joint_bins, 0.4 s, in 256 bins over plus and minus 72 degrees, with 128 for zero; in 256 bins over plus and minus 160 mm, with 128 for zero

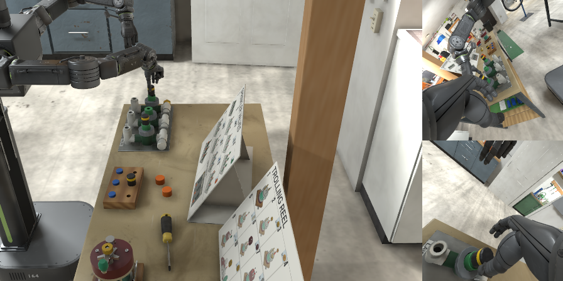R joints 93 11 -101 73 108 -46 -21, 558 93 126, 0 0 -100, 25 97 0, 59, tips 9 0 104, 20 72 105, 5 72 105, -8 34 55, -18 33 50. L joints 116 77 -112 109 124 -65 -50, 443 281 203, 1 0 -100, -26 97 0, 31, tips 13 -17 105, 20 -61 105, 6 -61 105, -9 -34 55, -18 -32 50. Torso joints 738. Base. Camera 745 -1587 995, 3 82 -56, 100 -3 1

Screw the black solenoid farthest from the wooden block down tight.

126 120 130 116 130 125 124 159 129 132 128 128 128 128 128 128 128 128 128 128 128 128 128 128 127 128 127 128 128 128 99 128 128 128 128 128 128 128 128 128 128 128 128 128 128 128 128 128 128 128
